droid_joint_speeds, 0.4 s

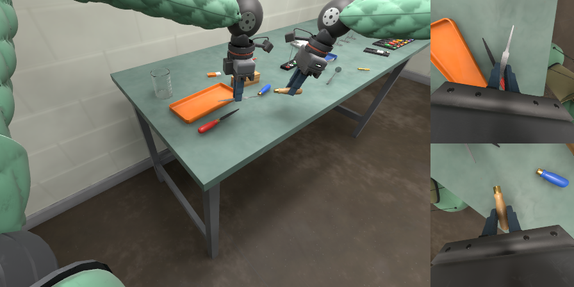R joints 113 34 -111 100 120 -67 132, 767 -37 946, -8 29 -95, 96 27 0, 20. L joints 121 40 -115 116 109 -76 8, 675 121 947, -1 0 -100, -87 -49 1, 11. Torso joints 509. Camera 141 25 1271, 68 21 -70, 30 -95 0

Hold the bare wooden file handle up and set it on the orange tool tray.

[0.02, -0.01, 0.03, 0.08, 0.01, -0.01, -0.05, 1.00, -0.05, -0.08, 0.07, -0.13, 0.01, -0.05, -0.35, 1.00, 0.001]
